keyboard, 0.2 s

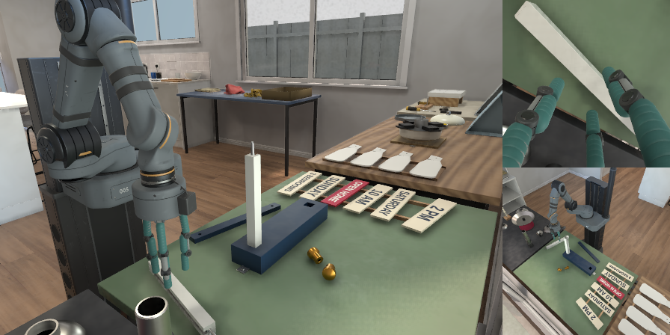R -181 423 595, 0 100 0, 80 0 60, 56. Base. Camera 489, -1 32 95, 100 2 0

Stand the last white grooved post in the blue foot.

> f2
